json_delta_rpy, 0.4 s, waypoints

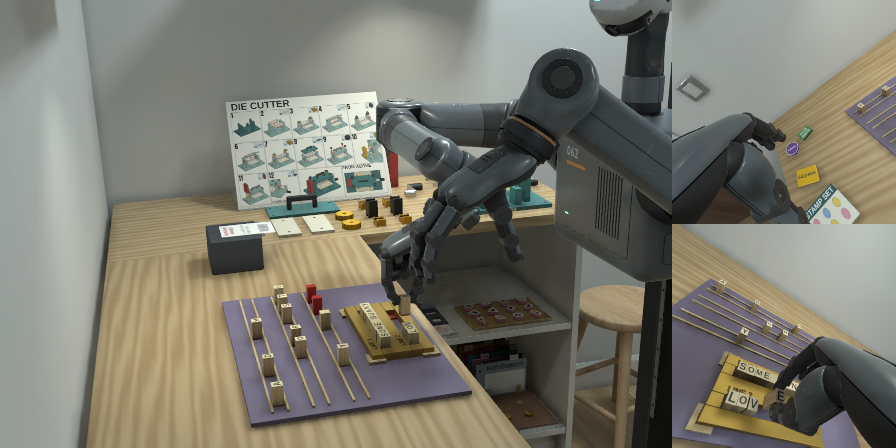R 451 -40 906, 3 1 -100, 95 -32 2, 4, tips 16 31 124, 25 59 125, 6 44 67, -13 41 59. L 504 337 1111, 0 0 -100, -100 0 0, 96, tips 17 13 122, 29 -106 123, 6 -107 125, -18 -107 121. Camera 875 1169 1449, -24 -92 -31, -96 26 -4

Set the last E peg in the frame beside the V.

{"right": {"position": {"x": 0.2, "y": 0.2, "z": -27.4}, "rotation": {"roll": -0.4, "pitch": 1.5, "yaw": 0.0}, "grip": 0.00, "thumb": {"thumb_x": 1.1, "thumb_y": 5.8, "thumb_z": -1.5}, "index": {"index_x": -0.9, "index_y": -5.8, "index_z": -1.8}, "middle": {"middle_x": 0.0, "middle_y": 0.0, "middle_z": -0.1}, "ring": {"ring_x": 0.1, "ring_y": 0.1, "ring_z": 0.0}}, "left": {"position": {"x": 0.2, "y": 0.0, "z": -0.1}}}
